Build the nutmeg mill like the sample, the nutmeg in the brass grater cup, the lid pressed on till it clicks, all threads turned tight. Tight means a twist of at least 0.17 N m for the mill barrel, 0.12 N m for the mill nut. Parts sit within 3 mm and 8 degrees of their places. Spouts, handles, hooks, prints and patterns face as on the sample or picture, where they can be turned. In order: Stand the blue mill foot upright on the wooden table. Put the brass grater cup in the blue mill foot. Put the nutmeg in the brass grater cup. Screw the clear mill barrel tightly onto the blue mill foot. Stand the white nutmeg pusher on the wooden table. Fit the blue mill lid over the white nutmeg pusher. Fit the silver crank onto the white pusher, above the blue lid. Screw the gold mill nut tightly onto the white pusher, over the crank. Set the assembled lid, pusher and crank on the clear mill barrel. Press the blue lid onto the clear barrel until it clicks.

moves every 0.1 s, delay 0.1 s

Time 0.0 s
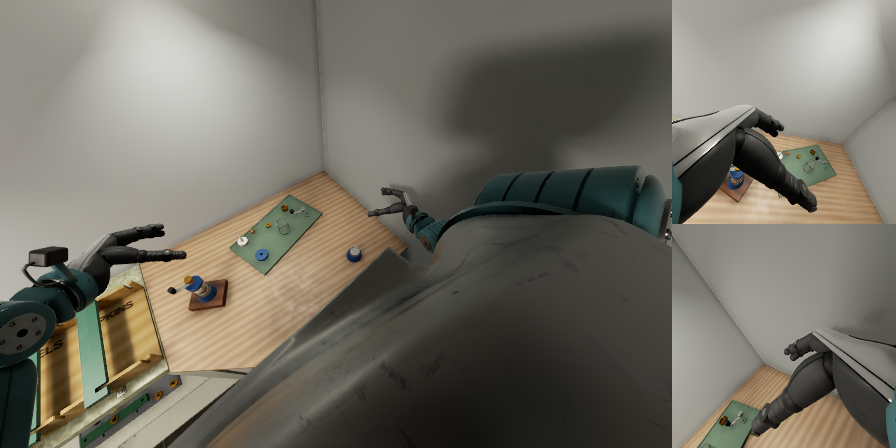C554 R537634367418540541546505588096t515488623i521606624m504606625e591594262 L418594306561554558576481438096t515512623i521394624m504394625e412595196 E457554

hold
E508500
E529500
E560500
E592500
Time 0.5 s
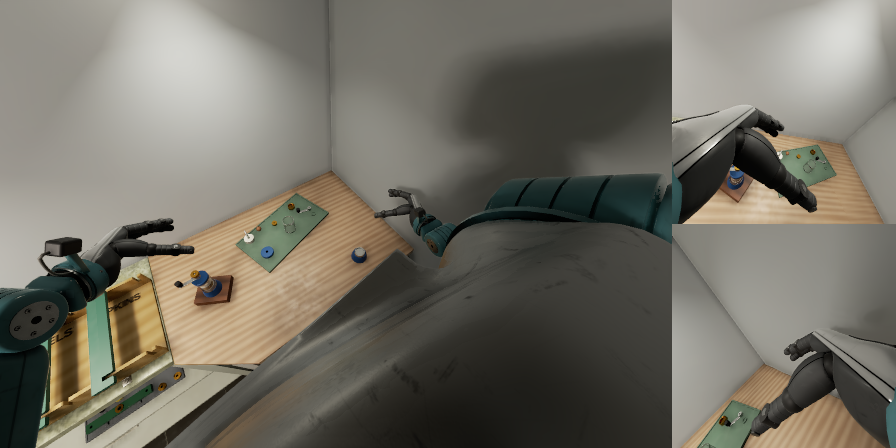C554 R552634363423540549556505583096t515488623i521606624m504606625e594594252 L427594314567554551569481430096t515512623i521394624m504394625e409595206 E463554

E620500
E639500
E648499
E646499
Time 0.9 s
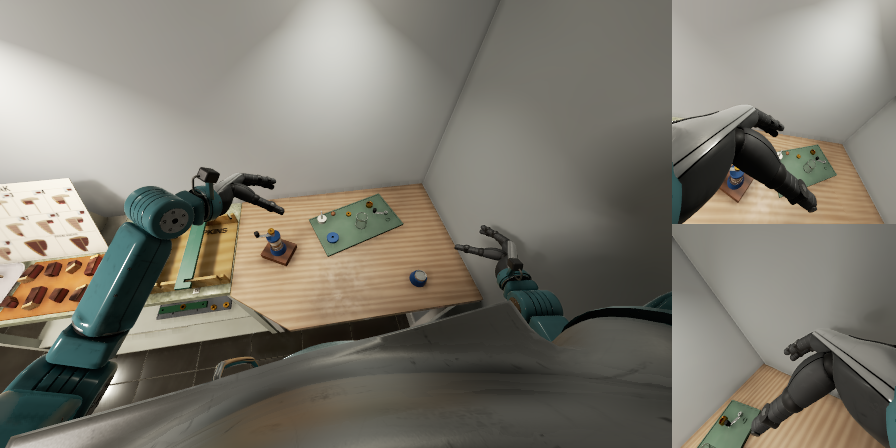C554 R616634315462540583592505540096t515488623i521606624m504606625e592594199 L485594342584554507520481404096t515512623i521394624m504394625e411595260 E496554

E634499
E612500
E581500
E546500
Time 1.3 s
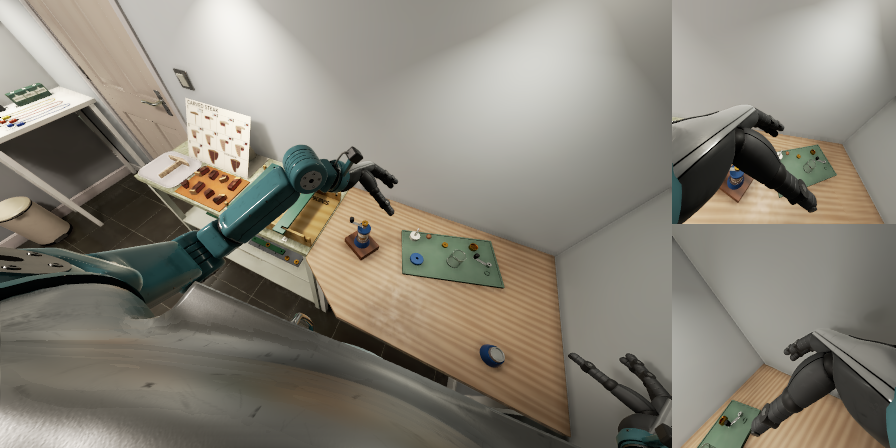C554 R644634246509540591599505488096t515488623i521606624m504606625e565594158 L544594335576554464469481407096t515512623i521394624m504394625e439595302 E526554

hold
hold
hold
hold
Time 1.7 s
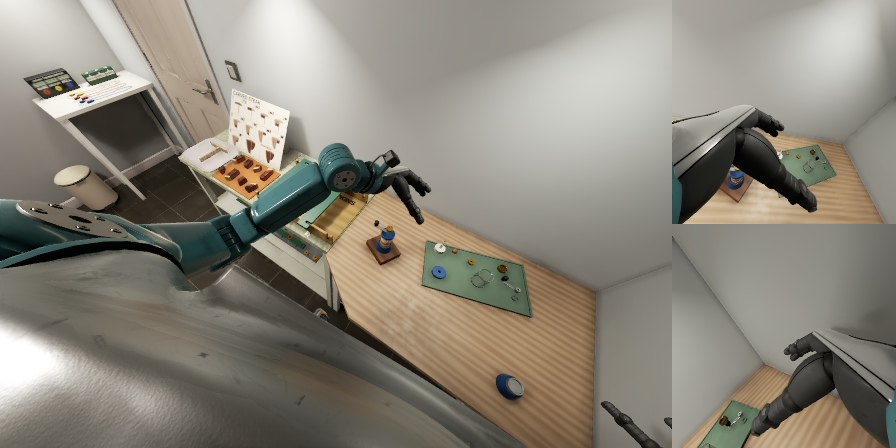C554 R645634236515540590598505481096t515488623i521606624m504606625e560594154 L552594332573554458462481409096t515512623i521394624m504394625e445595306 E530554

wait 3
Li499500500m500508500
Li497500500m500530494
Li495500500m501553474
Li495500500m502552453
Lm502532456
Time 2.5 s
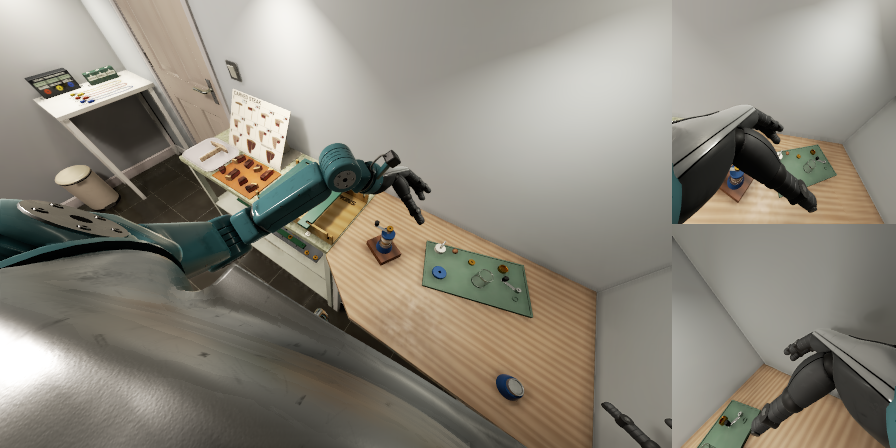C554 R645634236515540590598505481096t515488623i521606624m504606625e560594154 L552594332573554458462481409081t515512623i518395624m505436611e445595306 E530554

Lm501511473
hold
hold
hold
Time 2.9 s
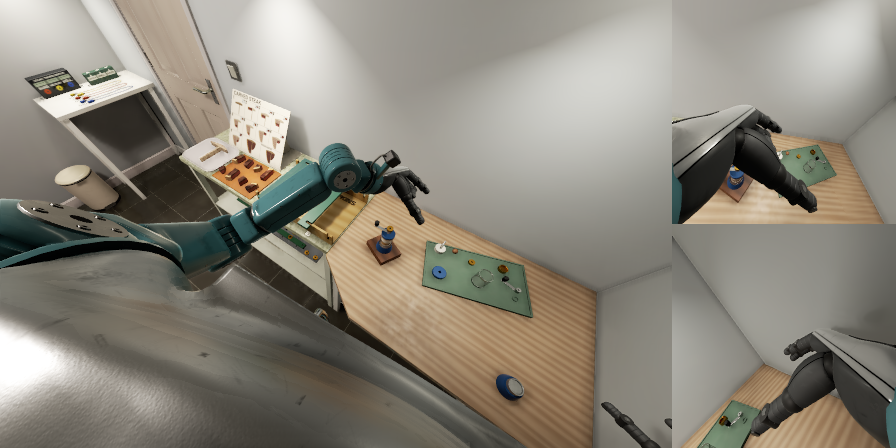C554 R645634236515540590598505481096t515488623i521606624m504606625e560594154 L552594332573554458462481409072t515512623i515395624m506456575e445595306 E530554

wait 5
R499500500499500500500 L499500501500499500500i500502501
R492498499496500500500t500506501i500494501m500494500 L493500508502493500500t500494502i500511502
R483495497492499500500t500511501i500489501m500488500 L487500516504486500500t500489501i500517501
R474493496488499500500t500508501i500493501m500488500 L480500523506479501500t500489501i500514501
R469493497485499500500t500506500i500495500m500495500 L477501528507475502500t500488500i500510500
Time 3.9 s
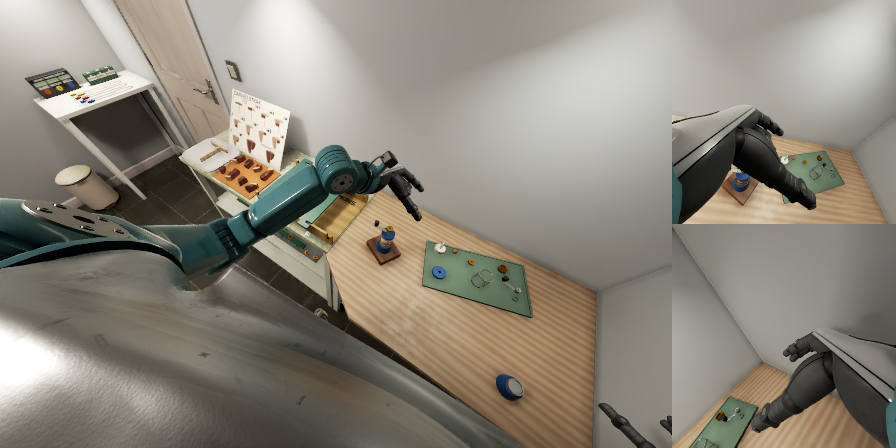C554 R640633235515547587598504482087t515496624i521597626m504598625e553593153 L548594337578556472476485404057t515505625i515408626m506456575e443598302 E530554

R470495499485499501500t500501500i500499500 L476501531507473502500t500490500i500511500
R475498502487499501500t500511501i500493501m500498500 L478502532507473503500t500488500i500511500
R485503505492499500500t500502500i500499500m500498500 L482504530506475504500t500488500i500504500
R493507507496499500500t500508501i500496501m500497500 L487505527505478504500t500499500i500501500
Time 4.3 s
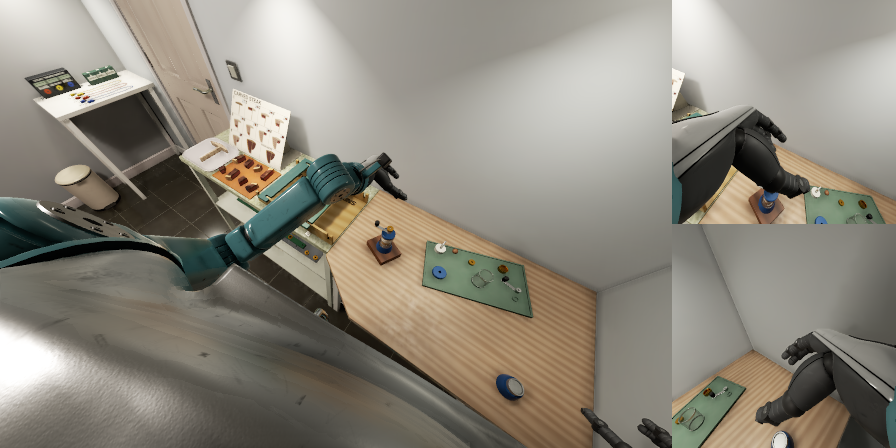C554 R628632235514564575598500482076t515502625i521593626m504594625e544593154 L539595352580560509514495401038t515492625i515421626m506456575e446602296 E530554

Rt501516500i500490500m500494500 L496508520504484503500t500491499i500512498m500500498e515503496
R500502502t500497499i500501499m500499500 L503509512502491501500t500501500i500502500m500500499
Rt500493499i500503499m500501500 L503506506t500497500
Lt500499500m500500501
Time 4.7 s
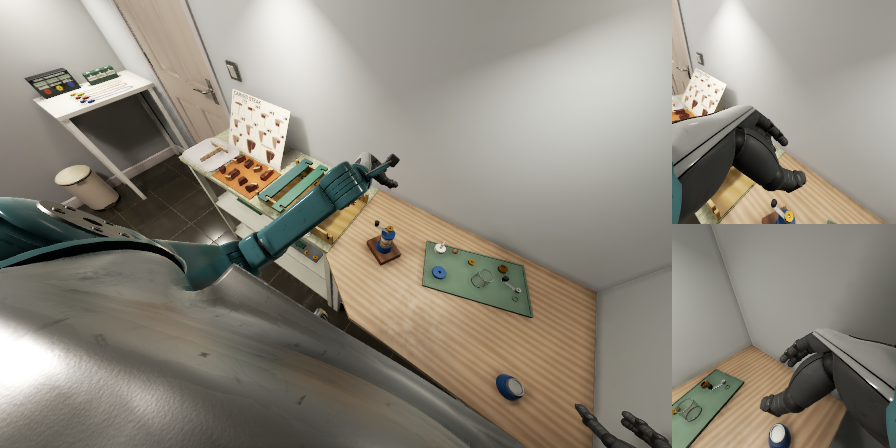C554 R627634236513566574598500483065t516509625i521588626m504591625e544594155 L537598360574561526534500406030t515486624i515426625m506456574e450603295 E530554

hold
L501500499t500498500
hold
R500503500 L500503500
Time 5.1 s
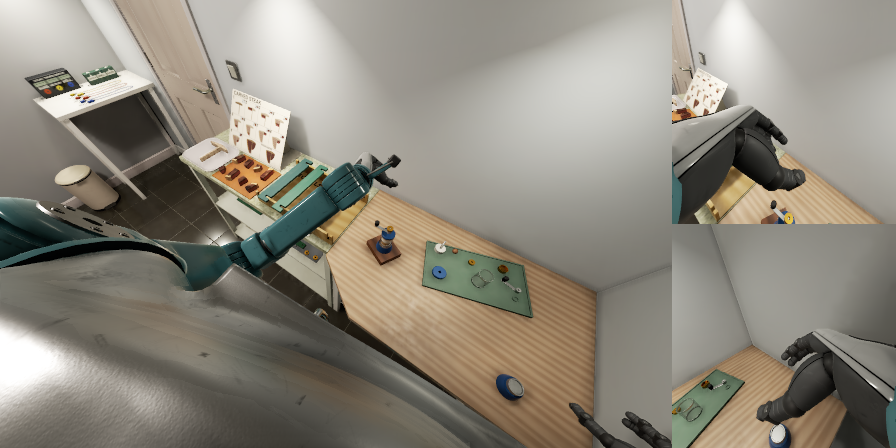C554 R627634236513566574599500483077t515501624i521593625m504593625e544594155 L537598360574561527534500406030t515485624i515422626m506456574e451603295 E530554

R500508500e494510505 L500508500e500508501
R499513500e492519508 L500514500e501515501
R499518500e492523507 L500518500e501520501
R500522500e494524507 L500521501e500521500
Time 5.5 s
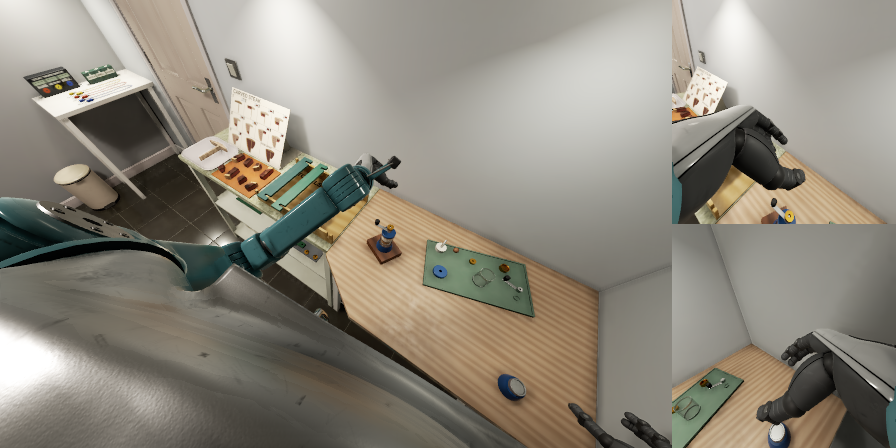C554 R627634236513566574599500483077t515501624i521593625m504593625e541597158 L537598360574561526534500406030t515484624i515422626m506456574e451604294 E530554

R501527500e495525508 L500526500e499522498
R500525500e496523507 L500526500e499522498
R500522500e496522504 L500523500e500521500
R500521500e497522503 L500521500e501521501
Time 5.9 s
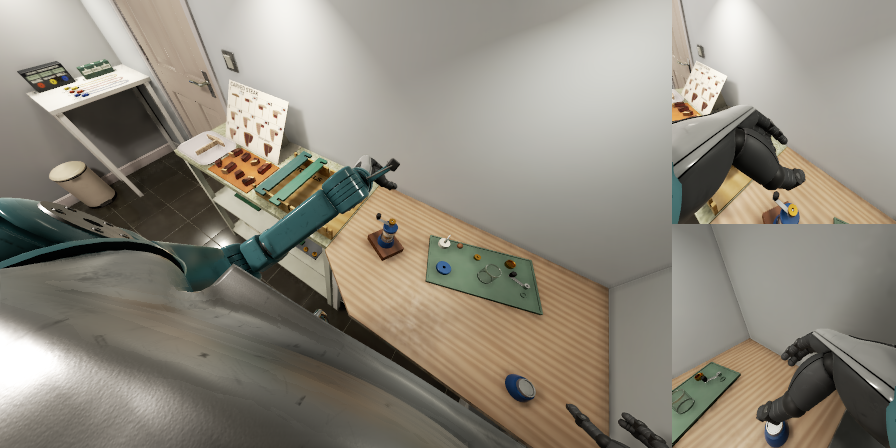C554 R627635236513566574598500483077t515501624i521593625m504593625e539598160 L537600360574561526534500406030t515484624i515422626m506456574e450604293 E530554

R500521500e497522503 L500521500e501521501
R500521500e497521503 L500521500e501521500
R500520500e498521503 L500520500e501521501
R500520500e498521503 L500521500e501521501
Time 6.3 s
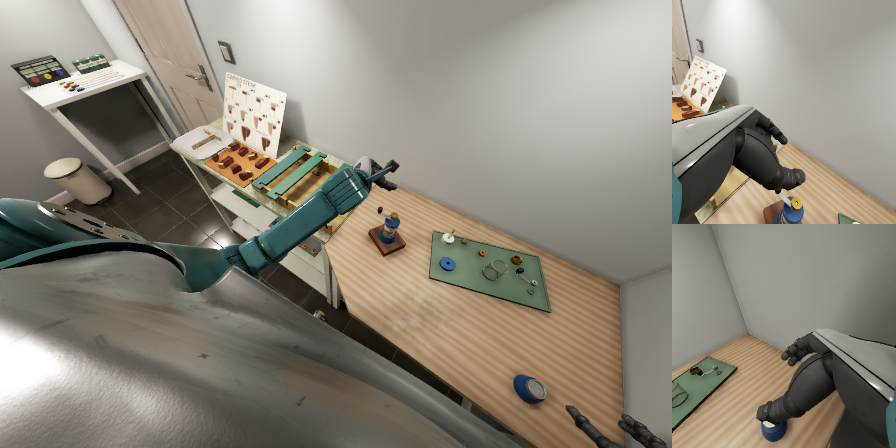C554 R626636235513566574599500483077t515501624i521593625m504593625e538598161 L536600359574561526534500406030t515484624i515422626m506456574e450605293 E530554

R500521500e498521503 L500521500e501521501
R500521500e498521503 L500521500e501521501
R500521500e498521503 L500521500e501522501
R500520500e498521503 L500521500e501522501
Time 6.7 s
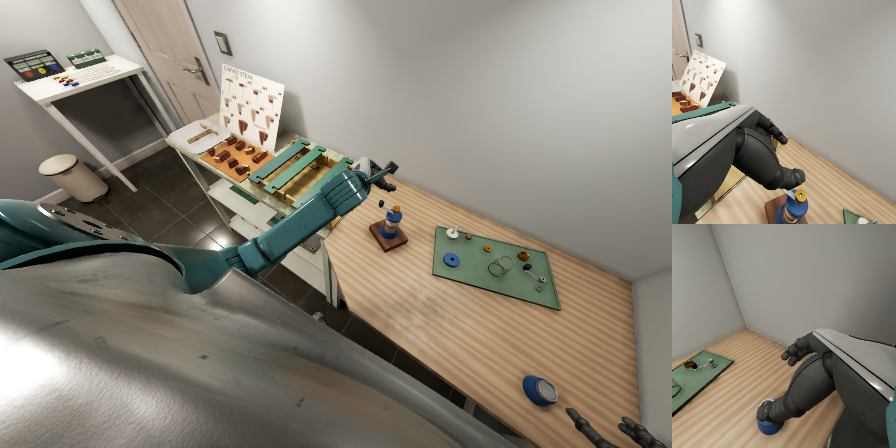C554 R626635234513566574598500483077t515501624i521593625m504593625e536598161 L536600358574561526534500406030t515484624i515422626m506456574e449605292 E530554

R500521500e498521504 L500521500e501522501
R500521500e498521504 L500521500e501521501
R500521500e498520503 L500520500e501521501
R500520500e498520503 L500520500e501521501
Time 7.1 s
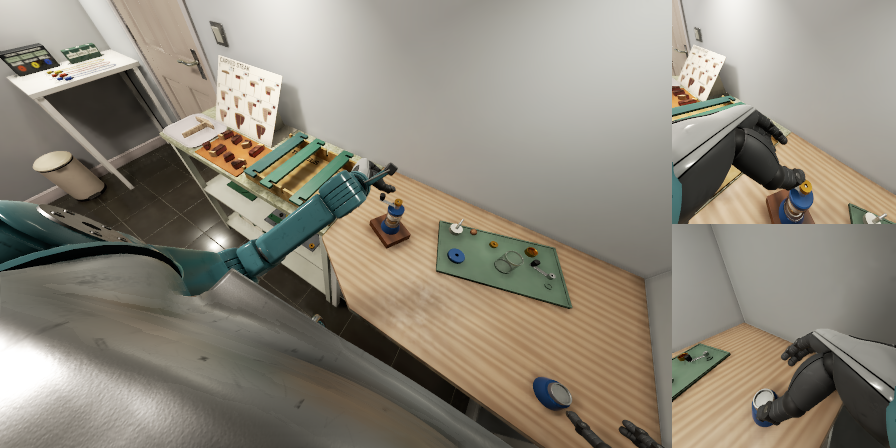C554 R625635233513566574599500483077t515501624i521593625m504593625e535598161 L535600357574561526534500406030t515484624i515422626m506456574e449605291 E530554

R500519500e497520504 L500519500e501521502
R500516500e497520504 L500516500e501520504
R500511500e497516503 L500510500e502517504
R500505500 L500505500e502509502
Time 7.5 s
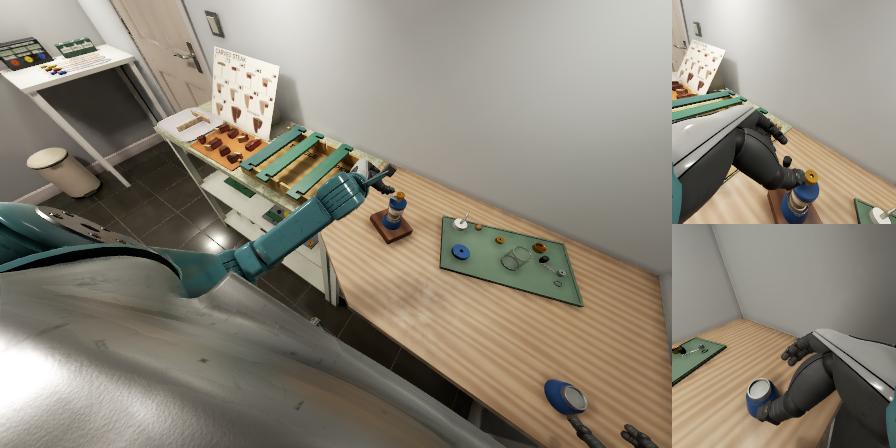C554 R624634231513566574599500483077t515501624i521593625m504593625e533597161 L534599355574561526534500406030t515484624i515422626m506456574e448605291 E530554

Le501502501
hold
L499501500
hold
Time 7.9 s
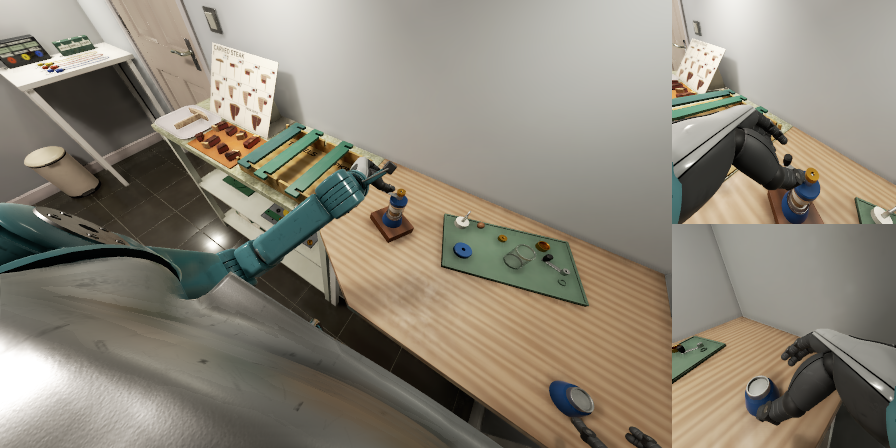C554 R624633231513566574598500483077t515501624i521593625m504593625e532596161 L534598355574561527534500406030t515484624i515422626m506456574e448604291 E530554

hold
R501506505
R502513512e505506508
R502517517500501500500e508507509
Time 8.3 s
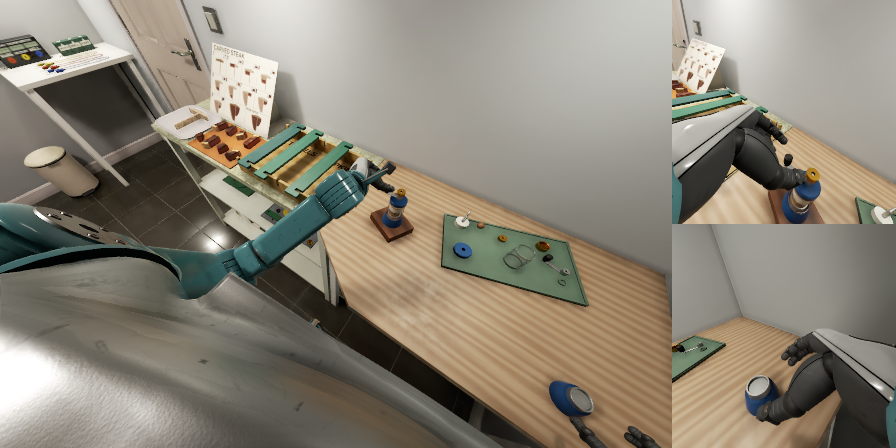C554 R625635233513566574598500483077t515501624i521593625m504593625e533597163 L534598355574561527534500406030t515484624i515422626m506456574e448604291 E530554

R502518518e509508510
R503516516e508508510
R502512511e506506507
R501506506e503503504
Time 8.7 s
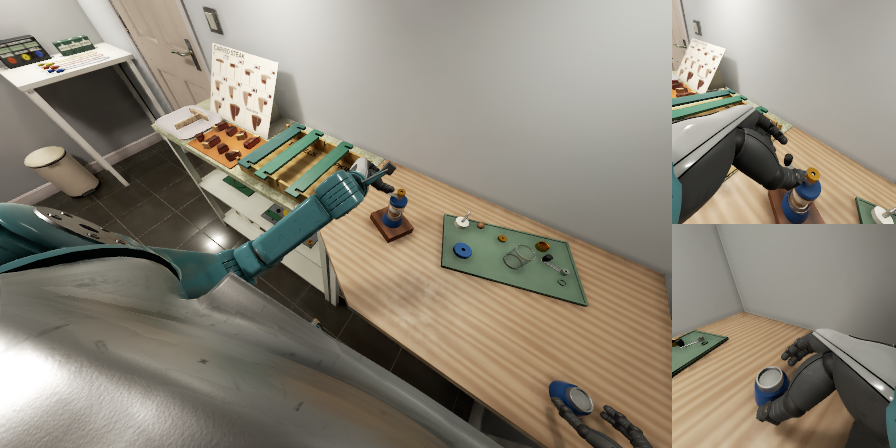C554 R626642240513566574598500482077t515501624i521593625m504593625e537601167 L534598355574561526534500406030t515484624i515422626m506456574e448604291 E530554

R500502502e501501502
R500500501
Rt500502500i500499500m500499500
Rt500505500i500495500m500495500
R500501500t500505500e502499497
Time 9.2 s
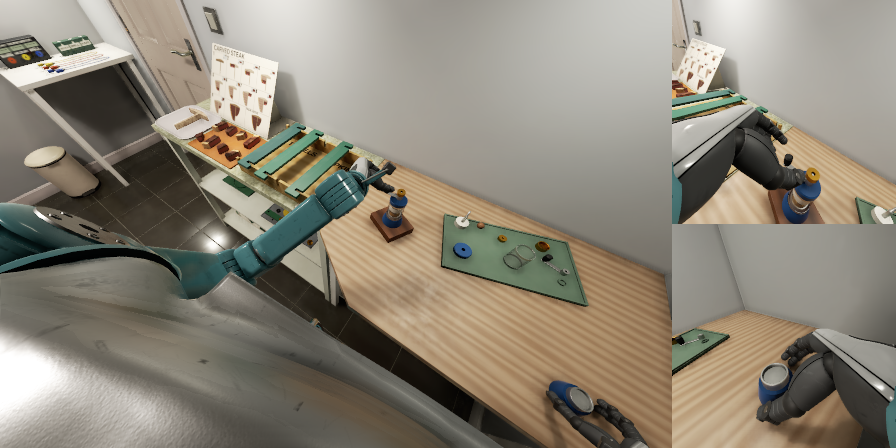C554 R626643241513566574598500482076t515501624i521592625m504592625e537601167 L534598355574561526534500406030t515484624i515422626m506456574e448604291 E530554

Rt500505500i500495500m500495500e503499496
Rt500505500i500495500m500495500
Rt500505500i500495500m500495500
Rt500505500i500495500m500495500
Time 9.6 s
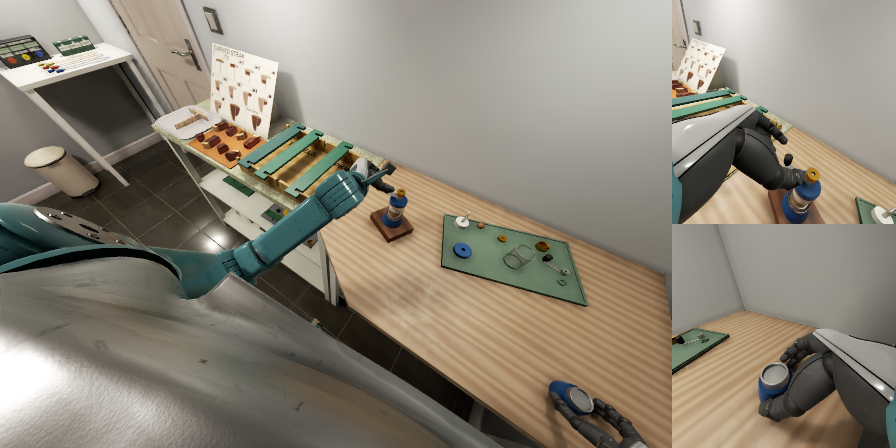C554 R626643241513566574598500482063t515507624i521585625m504586625e538601166 L534598355574561526534500406030t515484624i515422626m506456574e448604291 E530554

Rt500505500i500495500m500495500
Rt500505500i500495500m500495500
Ri500495500m500495500
Rt500499500i500495500m500495500
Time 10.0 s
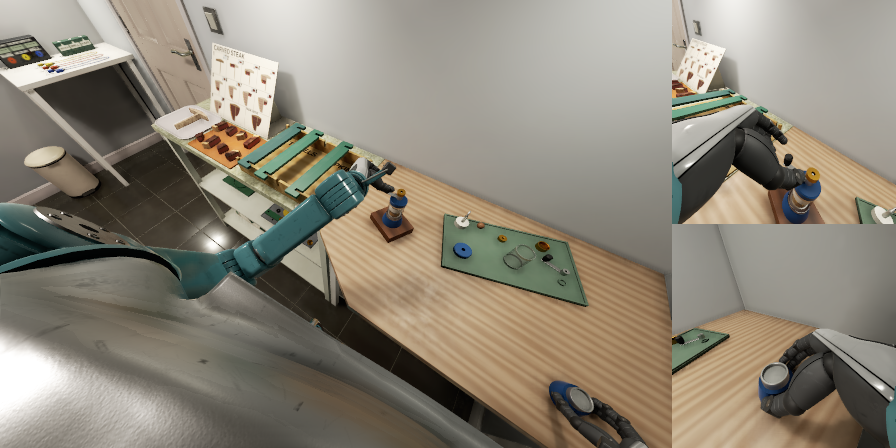C554 R626643241513566574598500482053t515512624i521579625m504580625e538601166 L534598355574561526534500406030t515484624i515422626m506456574e448604291 E530554

Ri500495500m500500499
Ri500495500m500501500
R500500500t500502500i500499500m500499500
Rt500511499i500495499m500496499
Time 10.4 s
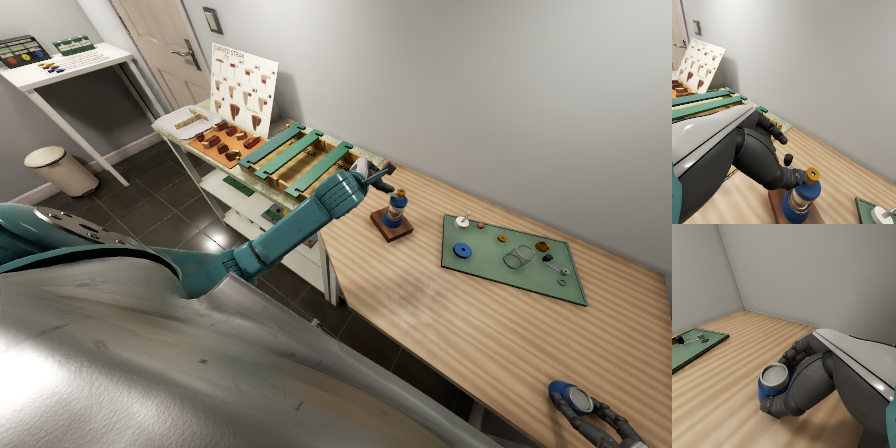C554 R626643241513566574598500482052t515510624i521575626m504579625e538601166 L534598355574561526534500406030t515484624i515422626m506456574e448604291 E530554

Rt501519498i500490498m500493499
Rt501523496i500487497m500492498
Rt501522497
Rt501523496i499486497m500491498e502499498
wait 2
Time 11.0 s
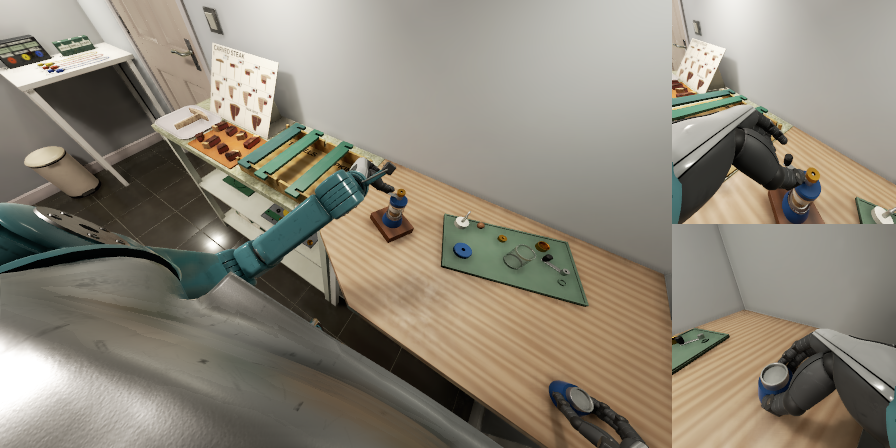C554 R626643241513566574598500482048t516513624i521574625m504578625e538601166 L534598355574561526534500406030t515484624i515422626m506456574e448604291 E530554

R500501500
hold
hold
R497489504
R492479509500498500500
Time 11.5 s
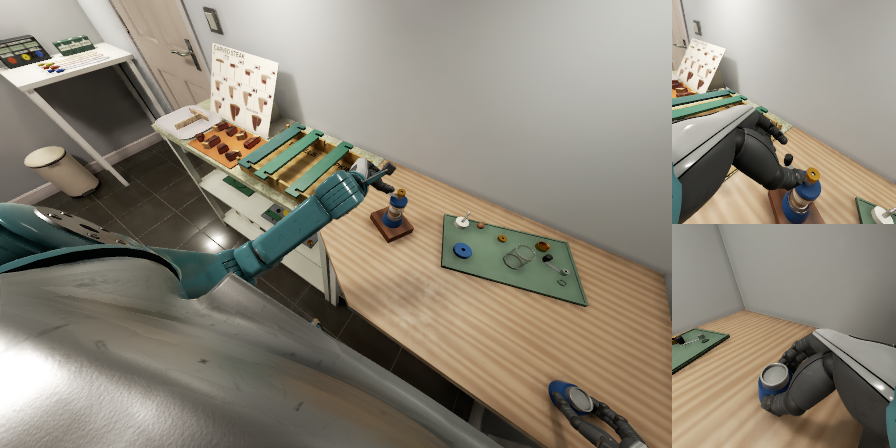C554 R625642241513566574598500482048t515513624i521574625m504577625e537601166 L534598355574561526534500406030t515484624i515422626m506456574e448604291 E530554

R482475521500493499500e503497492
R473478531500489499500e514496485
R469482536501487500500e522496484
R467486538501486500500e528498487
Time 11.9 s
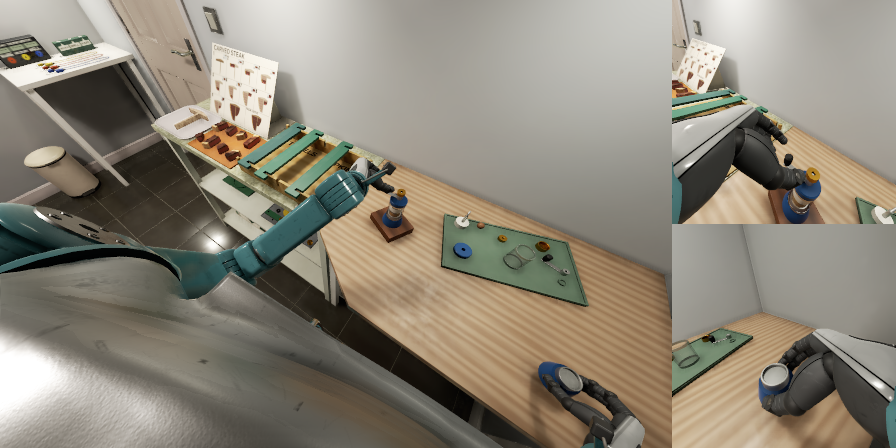C554 R615633253504566575600500496048t515513624i521574625m504577625e542599162 L534598355574561527534500406030t515484624i515422626m506456574e448604291 E530554

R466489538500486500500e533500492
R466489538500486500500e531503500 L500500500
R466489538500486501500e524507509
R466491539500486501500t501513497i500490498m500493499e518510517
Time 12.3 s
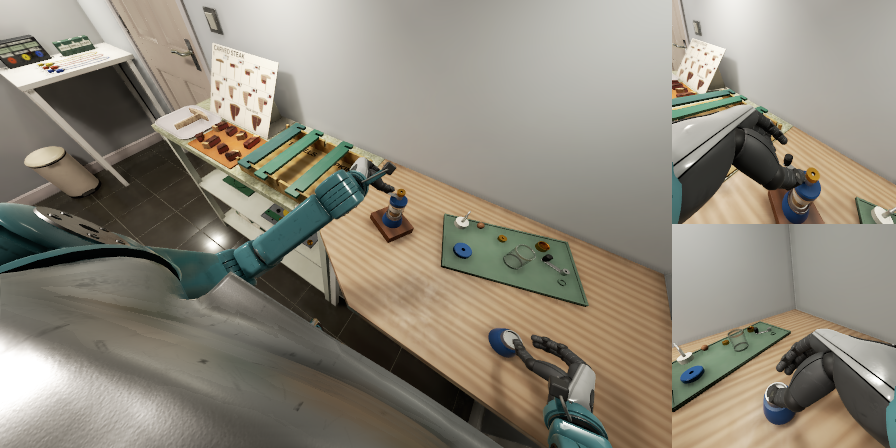C554 R599628270488566574599500516018t516533621i520562623m504570623e554601162 L534598355574561527534500406030t515484624i515422626m506456574e448604291 E530554

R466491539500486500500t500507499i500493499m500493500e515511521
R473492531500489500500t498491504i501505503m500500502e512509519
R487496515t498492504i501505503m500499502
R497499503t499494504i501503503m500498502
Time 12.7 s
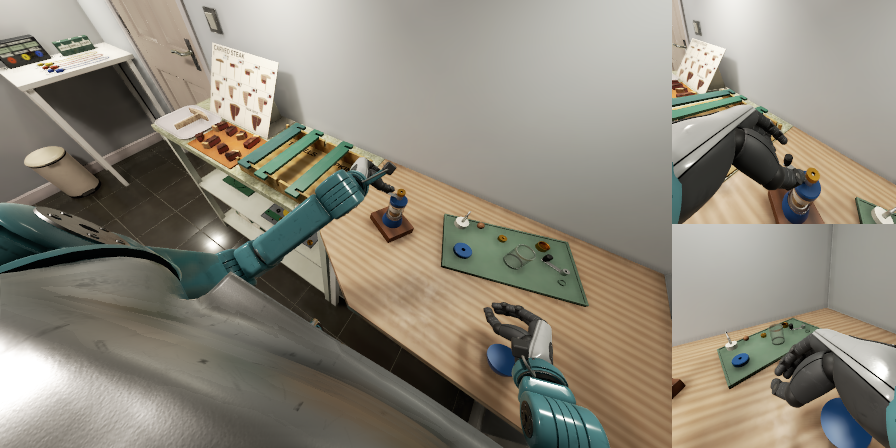C554 R588625282477566572595500530018t515531623i521562624m504566625e558604170 L534598355574561526534500406030t515484624i515422626m506456574e448604291 E530554

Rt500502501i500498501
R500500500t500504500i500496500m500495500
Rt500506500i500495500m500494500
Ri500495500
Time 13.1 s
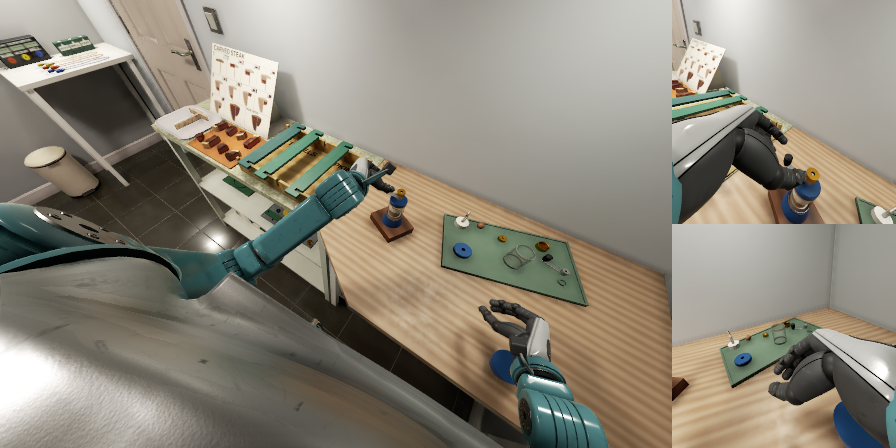C554 R588625282477566572595500530011t515534624i521559625m504561625e558604170 L534598355574561526534500406030t515484624i515422626m506456574e448604291 E530554

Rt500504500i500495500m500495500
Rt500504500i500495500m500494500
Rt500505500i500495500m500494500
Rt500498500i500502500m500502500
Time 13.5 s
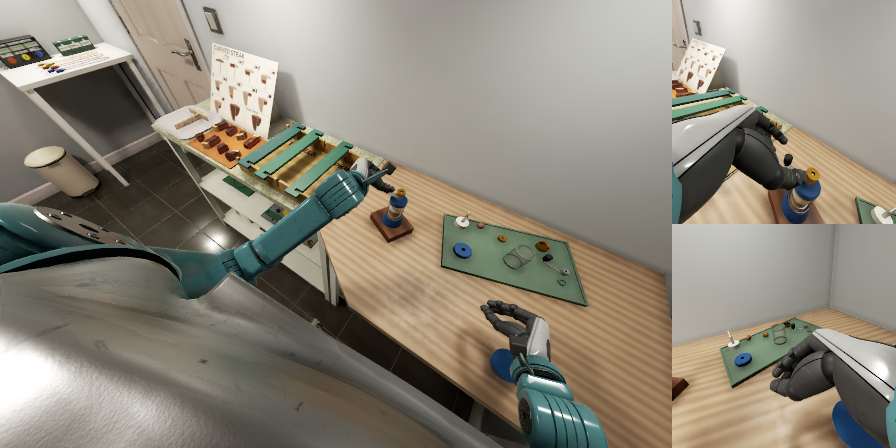C554 R588625282477566572595500530000t515539624i521553626m504554626e558604170 L534598355574561526534500406030t515484624i515422626m506456574e448604291 E530554

R504497498497498499500t500491500i500511500m500510500
R507493496494495498500t500485500i500520501m500515500
R511494494489491496500t500482500i500520500m500516500
R514497493485487493500t500481500i500519500m500518500
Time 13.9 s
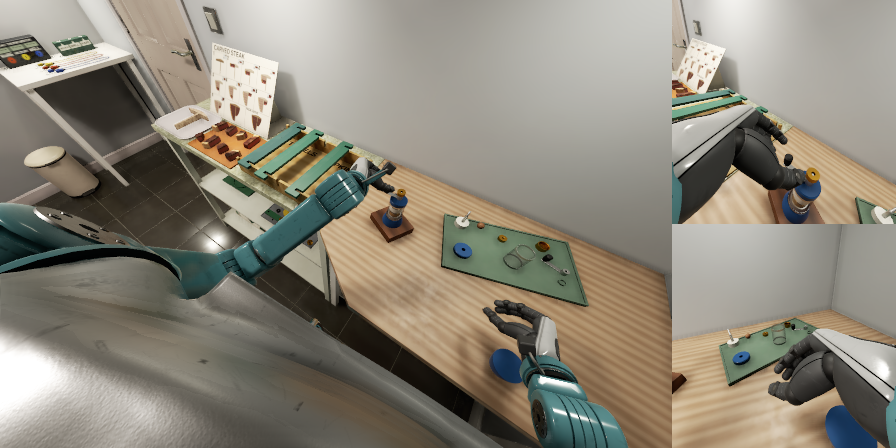C554 R591623280475573564593500537027t515526625i521569626m504567626e567603170 L534598355574561526534500406030t515484624i515422626m506456574e448604291 E530554

R515499492482485491500t500481500i500517499m500519500
R515500491481484490500t500481500i500518500m500520500
R513501488481483488500t500485500i500514500m500515500
R510502486482483487500
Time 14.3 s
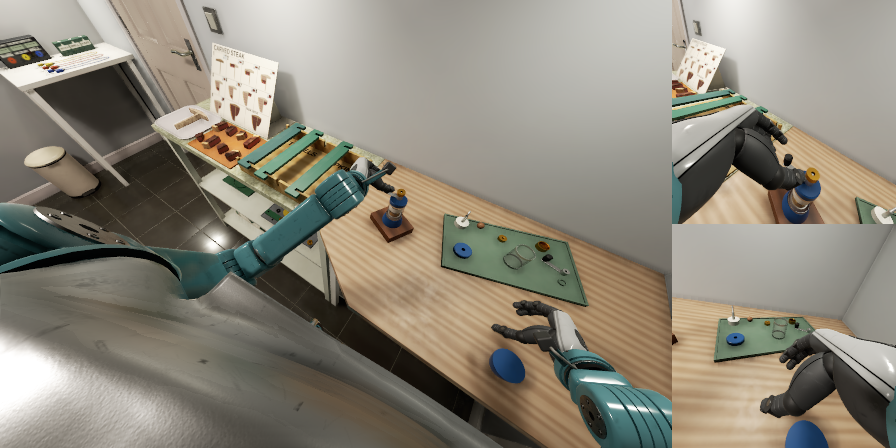C554 R597624275476591535581499558071t515504625i522590626m504590626e589597172 L534598355574561527534500406030t515484624i515422626m506456574e448604291 E530554

R504502485483484486500
R498502484484484485500
R492502484484483484500
R488502485485483483500
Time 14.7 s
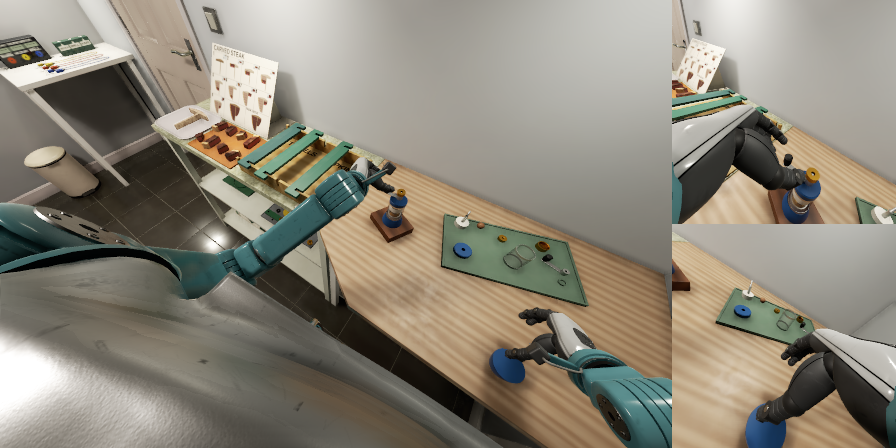C554 R597625267493599507564499577078t515500625i522593626m504593626e599591174 L534598355574561527534500406030t515484624i515422626m506456574e448604291 E530554

R486504486487484482500
R486505486489484482500
R488507487490485483500
R491509488492486484500
